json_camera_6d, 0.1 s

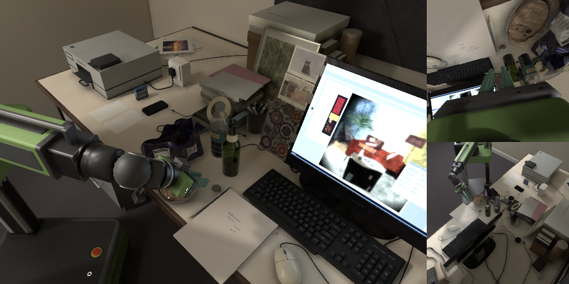R -36 104 790, 49 18 85, -69 -51 51, 19. Camera 766, -1 -75 -66
{"arm": {"position": [-0.036, 0.104, 0.790], "rotation": [-0.528, 0.840, 0.127, -0.692, -0.512, 0.509], "gripper": 0.019}}

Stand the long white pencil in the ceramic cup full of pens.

{"arm": {"position": [-0.036, 0.125, 0.808], "rotation": [-0.527, 0.840, 0.128, -0.692, -0.512, 0.509], "gripper": 0.019}}
